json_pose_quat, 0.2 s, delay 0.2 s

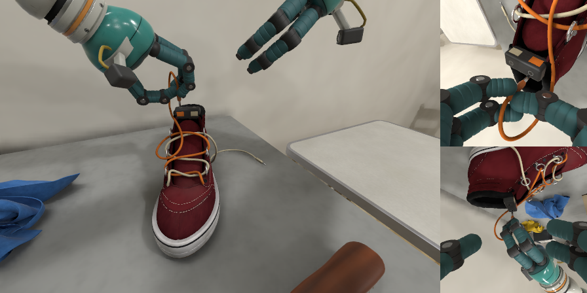R 494 -123 1030, 22 70 -67, -96 29 -1, 60, tips 0 -39 137, 12 38 139, -12 38 139. L 540 -23 971, 40 -62 -67, 21 77 -60, 0, tips 0 5 128, 12 -5 131, -12 2 127. Base. Head -12 30. Camera 197 -19 1059, 85 -18 -50, -21 -98 0
{"right": {"position": [0.494, -0.123, 1.030], "rotation": [0.327, -0.546, 0.734, 0.235], "gripper": 0.060, "thumb": [0.000, -0.039, 0.137], "index": [0.012, 0.038, 0.139], "middle": [-0.012, 0.038, 0.139]}, "left": {"position": [0.540, -0.023, 0.971], "rotation": [0.231, 0.032, 0.913, -0.334], "gripper": 0.000, "thumb": [0.000, 0.005, 0.128], "index": [0.012, -0.005, 0.131], "middle": [-0.012, 0.002, 0.127]}, "base": [0.000, 0.000, 0.000], "head": [-0.209, 0.526]}

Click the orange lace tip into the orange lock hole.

{"right": {"thumb": [0.000, -0.039, 0.138]}, "left": {"position": [0.539, -0.024, 0.966], "thumb": [0.000, -0.008, 0.118], "index": [0.012, 0.010, 0.121], "middle": [-0.012, 0.009, 0.122]}}
